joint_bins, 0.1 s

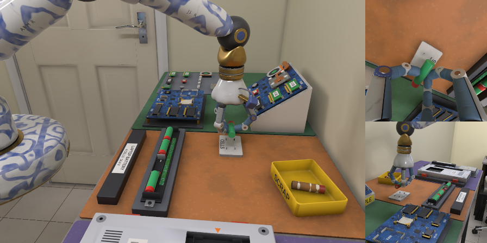R joints 18 52 18 69 -16 61 -155, 640 -78 50, 1 0 -100, -92 40 -1, 9, tips 0 -21 132, 5 7 133, -5 7 133. Torso joints 489. Camera 339 -674 411, 25 86 -45, 96 -29 -2

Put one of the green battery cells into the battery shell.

128 127 127 130 129 127 132 28 128 128 128 128 128 128 128 128 128 128
